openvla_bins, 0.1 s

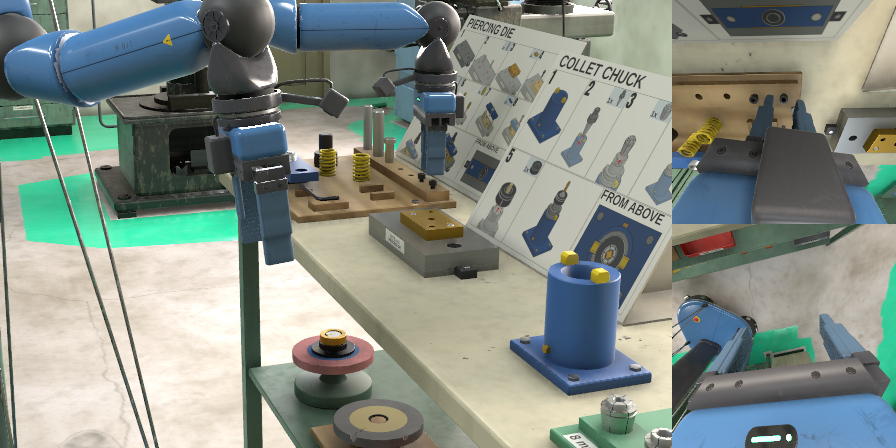R -72 17 1152, 11 97 23, 30 19 -93, 94. L 157 -96 1814, 0 96 29, 13 28 -95, 30. Base. Camera 489, 0 -96 -29

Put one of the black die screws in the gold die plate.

128 128 128 128 128 128 255 129 133 130 130 128 127 81 128 128 128
